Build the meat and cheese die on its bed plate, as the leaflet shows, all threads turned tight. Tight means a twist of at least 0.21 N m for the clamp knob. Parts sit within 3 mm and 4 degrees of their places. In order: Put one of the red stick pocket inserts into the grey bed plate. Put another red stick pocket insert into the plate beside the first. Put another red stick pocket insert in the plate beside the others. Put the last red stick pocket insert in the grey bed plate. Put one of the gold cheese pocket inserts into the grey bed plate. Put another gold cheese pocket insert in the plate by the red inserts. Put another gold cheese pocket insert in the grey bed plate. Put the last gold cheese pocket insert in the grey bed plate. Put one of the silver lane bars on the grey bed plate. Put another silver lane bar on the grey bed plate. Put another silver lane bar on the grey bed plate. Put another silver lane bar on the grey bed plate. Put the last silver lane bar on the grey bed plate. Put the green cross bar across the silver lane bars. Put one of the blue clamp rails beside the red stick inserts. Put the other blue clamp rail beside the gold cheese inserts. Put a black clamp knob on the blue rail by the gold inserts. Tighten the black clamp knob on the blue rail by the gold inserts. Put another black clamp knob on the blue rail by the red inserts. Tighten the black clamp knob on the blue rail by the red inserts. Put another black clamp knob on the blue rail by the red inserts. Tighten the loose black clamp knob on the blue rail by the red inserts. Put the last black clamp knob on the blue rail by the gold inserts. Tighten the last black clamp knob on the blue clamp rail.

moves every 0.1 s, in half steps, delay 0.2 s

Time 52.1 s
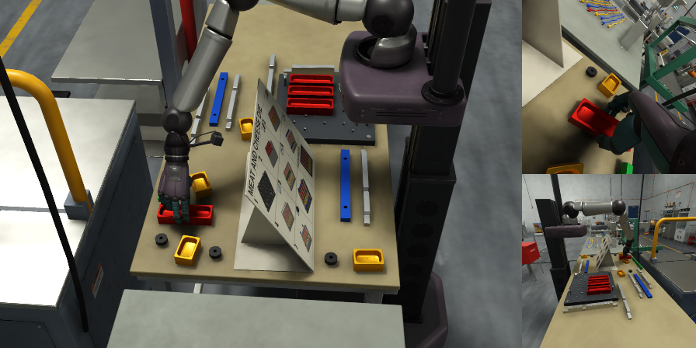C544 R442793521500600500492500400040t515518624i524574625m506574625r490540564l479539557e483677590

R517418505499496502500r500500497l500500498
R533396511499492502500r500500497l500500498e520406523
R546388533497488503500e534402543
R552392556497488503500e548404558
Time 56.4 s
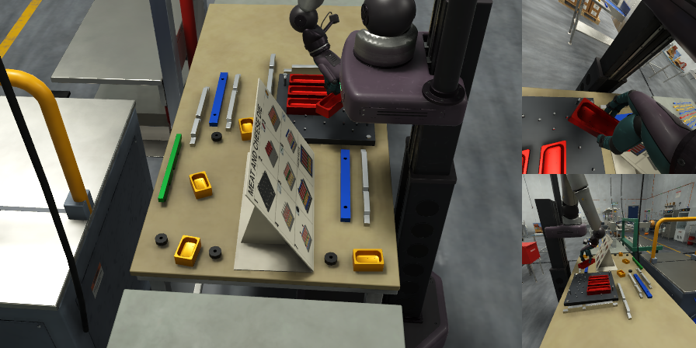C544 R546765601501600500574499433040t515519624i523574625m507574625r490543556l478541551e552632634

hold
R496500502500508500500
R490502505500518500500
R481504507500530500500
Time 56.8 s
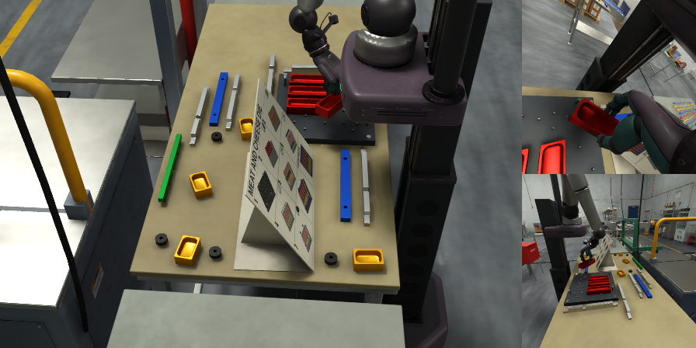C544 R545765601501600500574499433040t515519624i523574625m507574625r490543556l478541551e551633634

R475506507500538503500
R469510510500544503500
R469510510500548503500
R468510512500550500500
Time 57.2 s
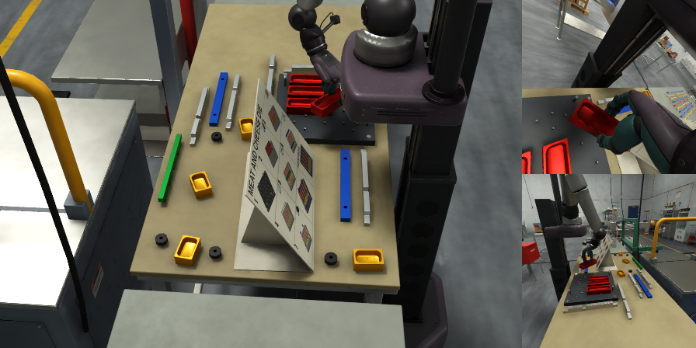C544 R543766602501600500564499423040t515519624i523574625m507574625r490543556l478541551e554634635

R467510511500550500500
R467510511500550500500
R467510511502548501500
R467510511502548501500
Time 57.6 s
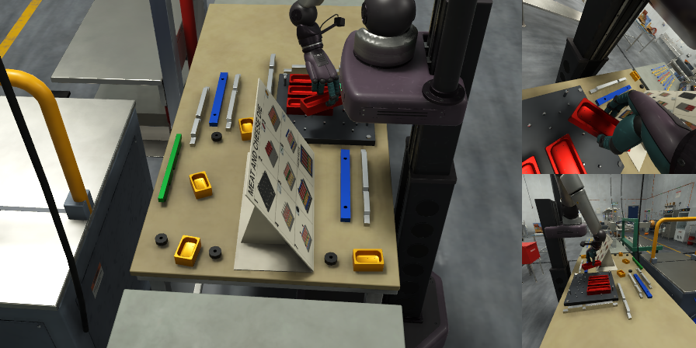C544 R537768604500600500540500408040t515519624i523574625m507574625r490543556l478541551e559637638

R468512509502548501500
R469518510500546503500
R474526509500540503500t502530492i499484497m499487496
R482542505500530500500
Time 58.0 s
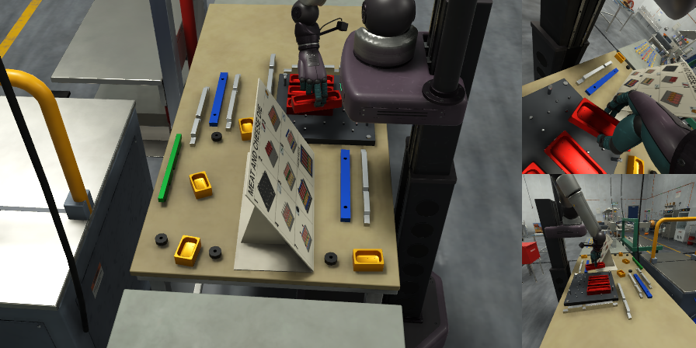C544 R531770606500600500512500401040t515519624i523574625m507574625r490543556l478541551e563640639

R489554504500518500500
R494556500
R498550499
R501532498
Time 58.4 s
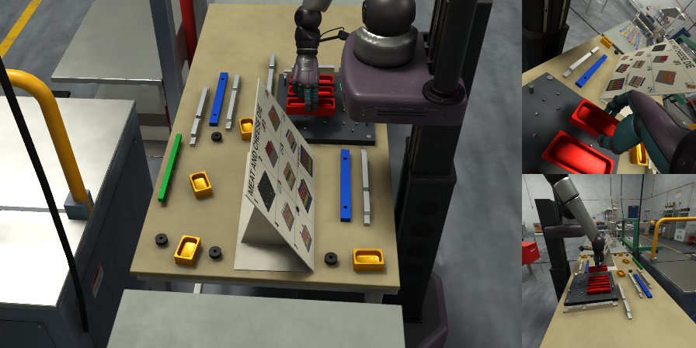C544 R527777608500600500492500400040t515519624i524574626m506574625r490543556l478541551e566647642

hold
hold
hold
R500498497500502500500
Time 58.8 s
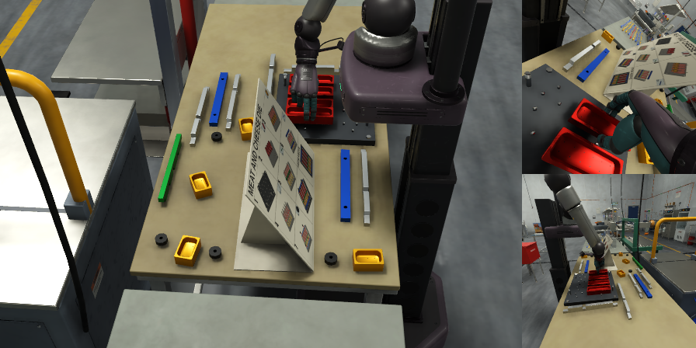C544 R527784608499600500491500400040t515519624i524574626m506574625r490543556l478541551e564654644

R500500497
R500504494500504497500
R501508496
R501510496
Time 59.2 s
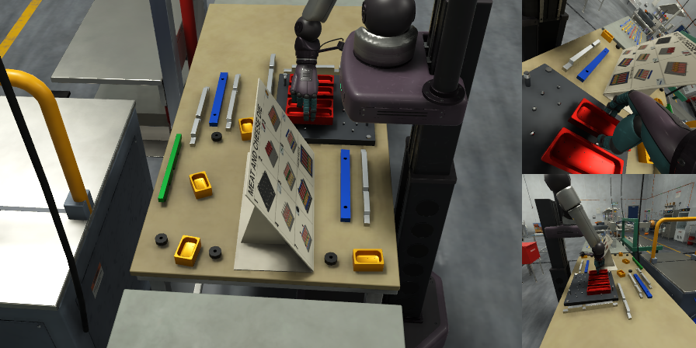C544 R527784608499600500490500400040t515519624i524574626m506574625r490543556l478541551e564654644

R501510498
R501510498
R501510498
R500508497
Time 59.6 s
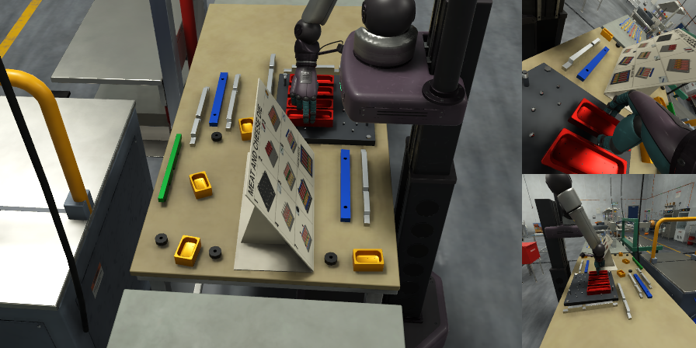C544 R527786608501600500489500401040t515519624i524574626m506574625r490543556l478541551e564656645

R500506497
hold
hold
Rt502523494i499488497m500490497
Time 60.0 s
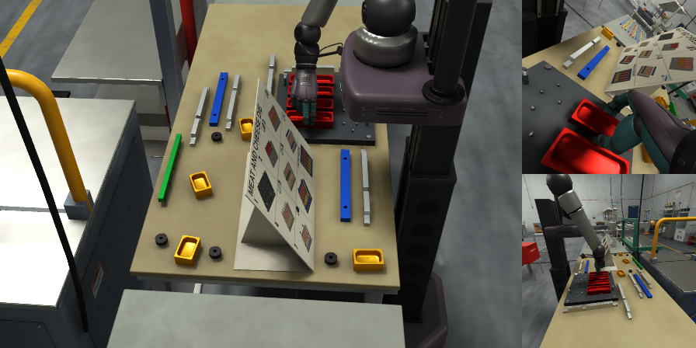C544 R527788608501600500489500401040t515519624i524574626m506574625r490543556l478541551e563657645

Rt501508499i500496499m500496499
Rt500499500i500501500m500501500
R501500498t500497500i500503500m500503500
Rt500497500i500504500m500504500
hold
R501498498t500498500m499500500
R501480498t500498500m500499500
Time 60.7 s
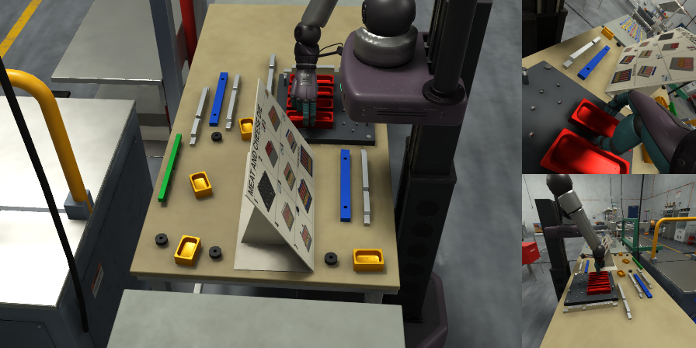C544 R527788607501600500489500401047t515516624i524577626m506578625r490543556l478541551e563657645

R494458498500502500500t500494500i500504500m500503500r500499502l500499501
R468436493500510500500t500496500r500497503l500498505
R438428485500520500500t500498500i500502500m500503500r500498506l500499504
R408434477500530497500t500501500r500499504l500499503
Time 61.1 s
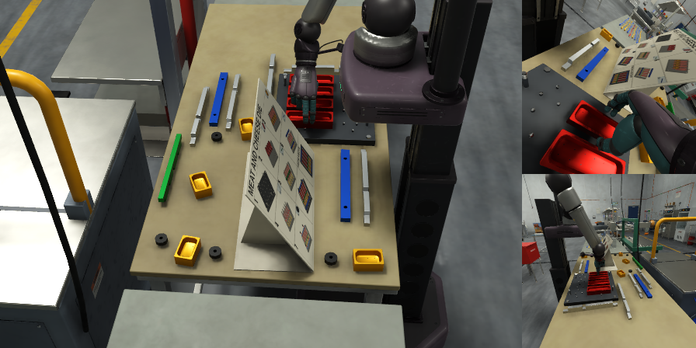C544 R526784607501600500488500401052t515512624i524580626m506579625r490542557l478541551e564655644

R389446469498536496500l501499504
R380460464498540493500r500500502l501499504
R376468460499540492500r500500502l501500504
R375474454499540492500r500500502
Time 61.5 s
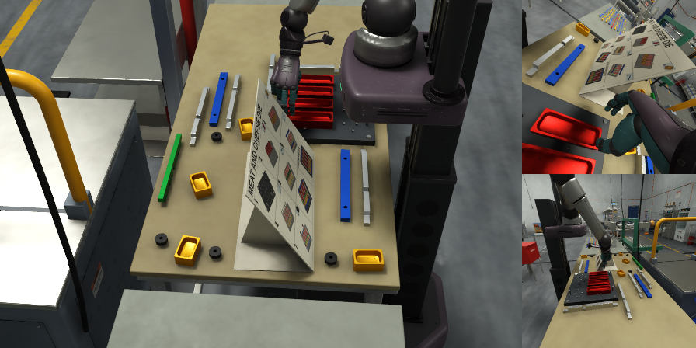C544 R511773604503600499472500404054t515512624i524581626m506581625r490540561l478539557e559647642

R376476450499540492500r500500502
R380478442499540492500r500500502
R387478435498540490500r500500502
R395480423498538493500
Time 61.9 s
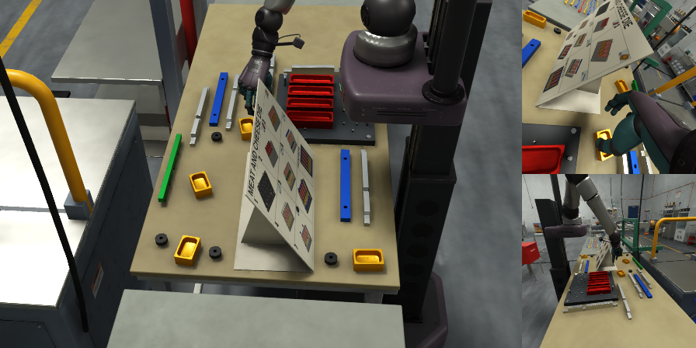C544 R490769596508600498450502414054t515512624i524581626m506581625r490540564l479539560e545644638

R402482411498538493500
R408492408495536496500
R409502407493538499500
R411518411489540501500
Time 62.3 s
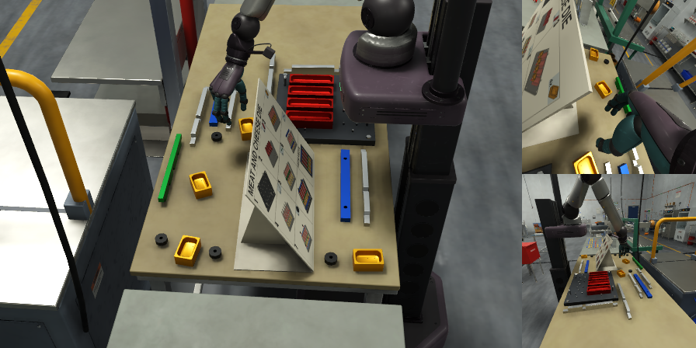C544 R471766583513599494432505427054t515512624i524581626m506581625r490540566l479539560e529642631

R412530412486542504500
R425548413486542504500
R438562410489540504500
R460576412494536500500
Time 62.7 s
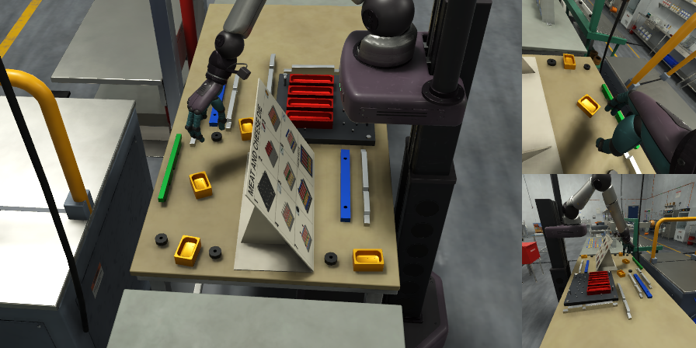C544 R456769567510598485416500445054t515512624i524581626m506581625r490540566l479539560e516648626

R479578418497530497500
R496568435500522497500e463590481
R503550454501514498500
R504528474501508498500
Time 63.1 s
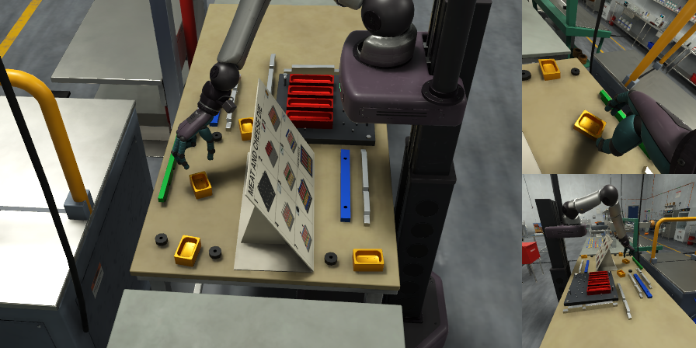C544 R448781553508598479407499463054t515512624i524581626m506581625r490540566l479539560e506664623

hold
hold
hold
hold
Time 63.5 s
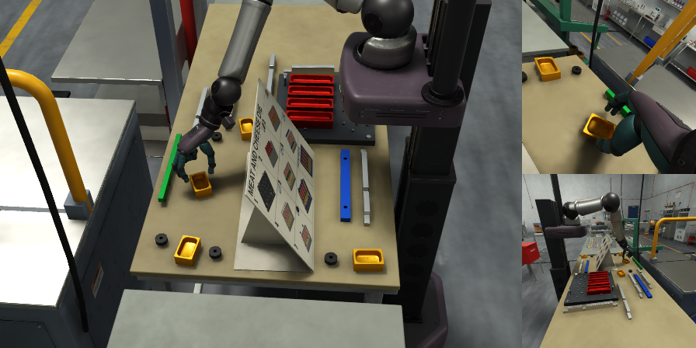C544 R449786548508598479405501468054t515512624i524581626m506581625r490540566l479539560e503672621

hold
hold
R503498503
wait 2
R503498500
hold
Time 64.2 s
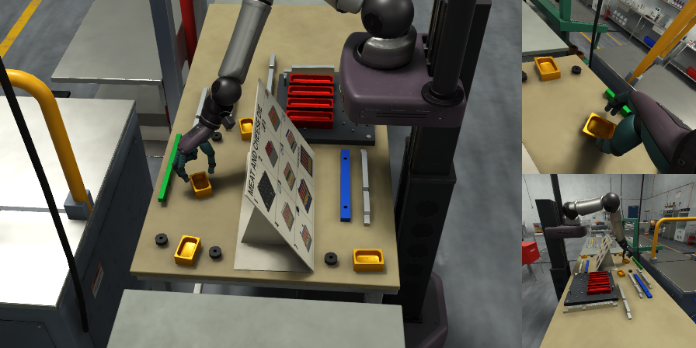C544 R449786548507598479405501468054t515512624i524581626m506581625r490540566l479539560e503672621

hold
R503514497
R504530495500500503500
R504540495
R504536498
R503524500
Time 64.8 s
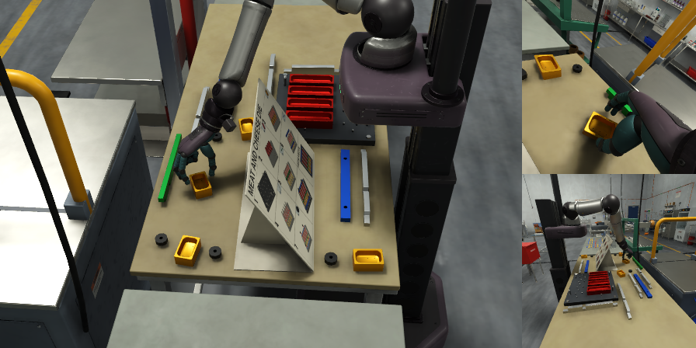C544 R449789548507598479405500468054t515512624i524581626m506581625r490540566l479539560e503675622

hold
hold
Rt500505500i500495500m500495500
hold
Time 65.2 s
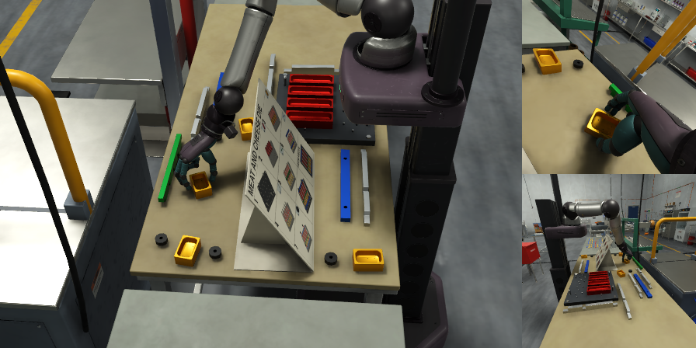C544 R449794548506598480405499468054t515512624i524581626m506581625r490540566l479539560e504681622

Rt500505500i500494500m500495500
Rt500504500i500494500m500495500
Rt500499500i500494500m500495500
Rt501504499i499497499m500498499
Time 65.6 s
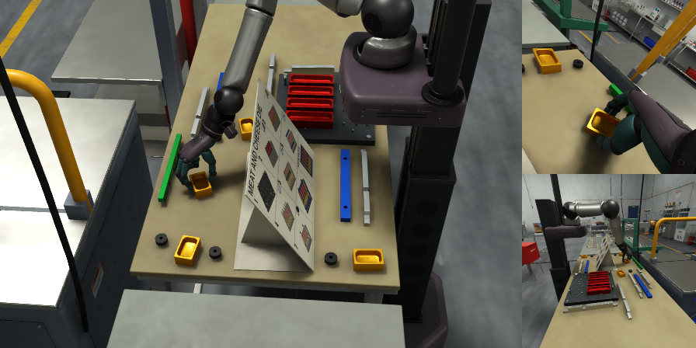C544 R449794548506598480405499468044t515516625i524576626m506576625r490540566l479539560e504681622

Rt502517497i499493498m500494498r500500498l500500498
Rt503529493i498490497m500491496r500500497
R503494500t502530492i499487497m500488496l501500497
R500476500t502529492i498485497m500487496r500500497
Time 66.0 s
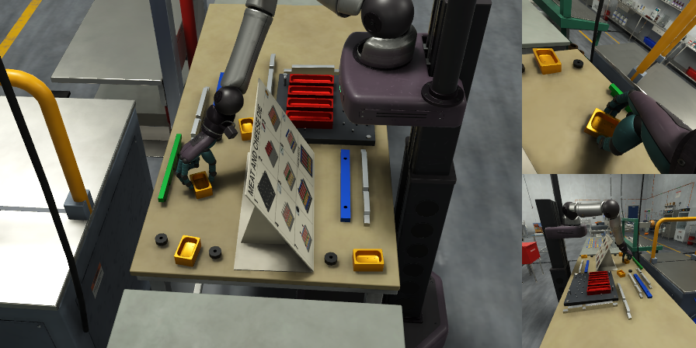C544 R449794548506598480405500468041t515517624i524574625m506574625r490540565l479539559e504681622

R500454503t502528493m499486496r500500497l501501497
R495424514502494501500m499486496
R496404531502488501500r500500497l500500498
R501398559503480503500l500500498
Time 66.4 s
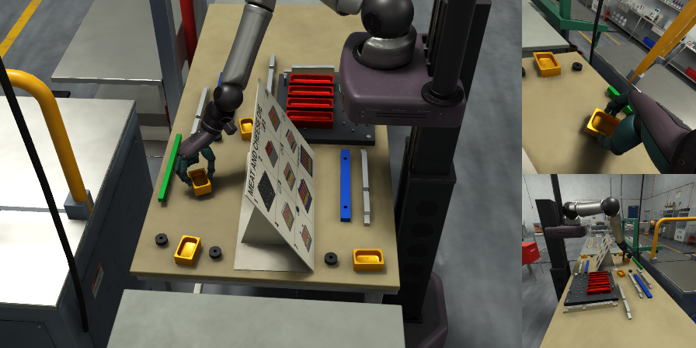C544 R449789548506598480405499468040t515518624i523574625m506574625r491540561l479540555e504678622

R512406580500474503500r500501497l500500498
R529426600497470503500
R542444609496468502500l500501498
R557464614494468500500r499501499e584466550
